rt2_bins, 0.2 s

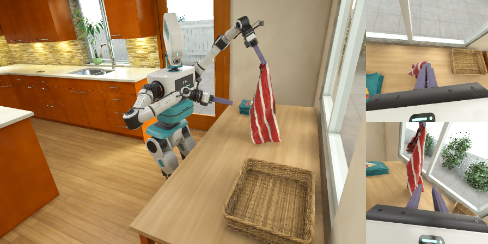R 507 -83 1112, 68 66 -32, 73 -66 19, 34. L 603 166 1287, 55 -5 -84, 27 -94 23, 3. Base. Camera 1033 -1164 1558, -57 71 -42, 80 59 -8

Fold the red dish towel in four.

0 127 139 128 151 127 132 187 131 129 133 114 125 145 243 128 128 128
